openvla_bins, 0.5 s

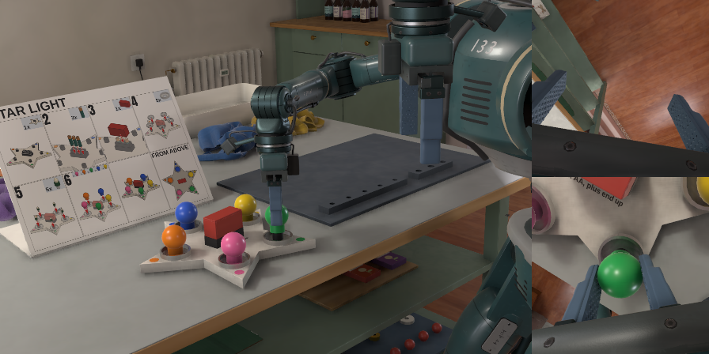R 20 72 1339, 4 99 16, 3 -16 99, 40. L 176 -45 837, 5 95 32, 1 32 -95, 110. Base. Camera 562, -5 -95 -32

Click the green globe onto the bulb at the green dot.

128 131 126 131 128 128 71 128 128 128 128 128 128 255 128 128 128
